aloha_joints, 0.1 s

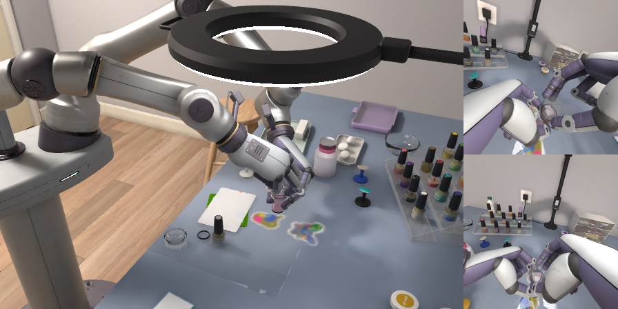R joints -44 78 48 -33 26 62, 618 320 120, -7 43 -90, 98 19 1, 33, tips 17 29 137, 25 78 138, 6 78 138, -11 28 71. L joints 25 45 78 57 35 -37, 619 326 69, 13 -78 -62, -94 -29 16, 0, tips 17 -33 136, 24 -67 137, 5 -32 79, -11 -28 70. Camera 1043 -270 641, -59 61 -53, 72 69 0
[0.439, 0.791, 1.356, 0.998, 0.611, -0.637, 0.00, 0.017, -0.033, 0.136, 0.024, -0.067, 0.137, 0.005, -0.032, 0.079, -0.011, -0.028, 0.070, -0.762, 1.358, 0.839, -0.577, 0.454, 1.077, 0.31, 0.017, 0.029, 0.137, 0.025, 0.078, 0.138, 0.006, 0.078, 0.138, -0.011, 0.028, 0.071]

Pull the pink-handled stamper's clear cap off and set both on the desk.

[0.438, 0.794, 1.355, 0.997, 0.610, -0.636, 0.00, 0.024, -0.063, 0.125, 0.022, -0.039, 0.124, 0.005, -0.032, 0.079, -0.011, -0.028, 0.071, -0.766, 1.346, 0.833, -0.562, 0.472, 1.063, 0.17, 0.019, 0.057, 0.127, 0.024, 0.063, 0.134, 0.005, 0.061, 0.131, -0.011, 0.028, 0.071]
